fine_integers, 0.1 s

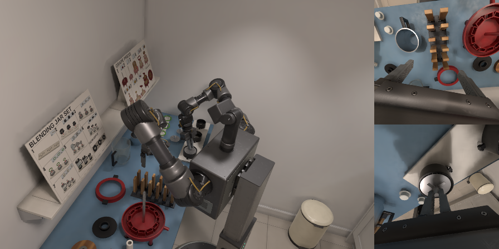R 400 -325 86, -34 5 -94, -14 -99 0, 13. L 411 80 271, 0 0 -100, 0 100 0, 110. Base. Camera -281 976 1364, 39 -70 -60, -83 -55 10
40045,-32465,8594,-30619,2111,5460,1255,41078,8006,27054,12,-31407,-8,11000,0,0,0

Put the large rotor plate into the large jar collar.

40073,-32484,7495,-30621,2124,5447,0,41083,8008,27055,12,-31409,-7,11000,27,-1,3
